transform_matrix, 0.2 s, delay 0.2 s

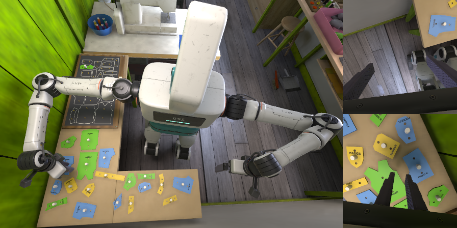R 366 -492 75, -1 0 -100, -51 -86 0, 26. L 300 280 200, 0 0 -100, 0 -100 0, 128. Base. Camera 398 -52 958, -41 3 -91, -12 99 9
right matrix: 0.857 -0.515 -0.005 0.366 -0.515 -0.857 0.005 -0.492 -0.007 -0.001 -1.000 0.075; gripper: 0.026
left matrix: 1.000 0.000 0.001 0.300 0.000 -1.000 0.000 0.280 0.001 0.000 -1.000 0.200; gripper: 0.128
base: 0.000 0.000 0.000

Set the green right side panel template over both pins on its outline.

right matrix: 0.616 -0.788 -0.005 0.476 -0.788 -0.616 -0.001 -0.514 -0.003 0.005 -1.000 0.071
left matrix: 1.000 0.000 0.000 0.300 0.000 -1.000 0.000 0.280 0.000 0.000 -1.000 0.200
